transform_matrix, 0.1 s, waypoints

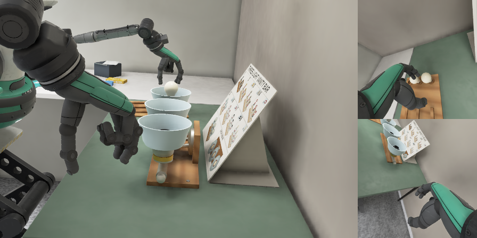R 424 -441 232, 1 -1 -100, 74 67 0, 62, tips 14 8 124, 23 85 125, 6 85 126, -10 40 66, -22 39 60. L 489 528 144, -1 0 -100, -82 -57 1, 61, tips 15 -9 124, 24 -85 126, 6 -85 125, -10 -40 66, -21 -39 60. Base. Camera 534 -945 457, 0 95 -30, 100 2 6
right matrix: -0.671 0.741 0.007 0.424 0.741 0.671 -0.011 -0.441 -0.012 -0.002 -1.000 0.232; gripper: 0.062; thumb: 0.014 0.008 0.124; index: 0.023 0.085 0.125; middle: 0.006 0.085 0.126; ring: -0.010 0.040 0.066; little: -0.022 0.039 0.060
left matrix: 0.571 -0.821 -0.011 0.489 -0.821 -0.571 -0.003 0.528 -0.004 0.011 -1.000 0.144; gripper: 0.061; thumb: 0.015 -0.009 0.124; index: 0.024 -0.085 0.126; middle: 0.006 -0.085 0.125; ring: -0.010 -0.040 0.066; little: -0.021 -0.039 0.060
base: 0.000 0.000 0.000

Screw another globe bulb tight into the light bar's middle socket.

right matrix: -0.673 0.740 0.010 0.424 0.740 0.673 -0.012 -0.441 -0.015 -0.001 -1.000 0.233; thumb: 0.015 0.008 0.124; ring: -0.010 0.041 0.065; little: -0.021 0.039 0.060
left matrix: 0.528 -0.849 -0.004 0.511 -0.849 -0.528 0.001 0.576 -0.003 0.003 -1.000 0.134; gripper: 0.062; ring: -0.009 -0.040 0.065
base: 0.000 0.000 -0.001
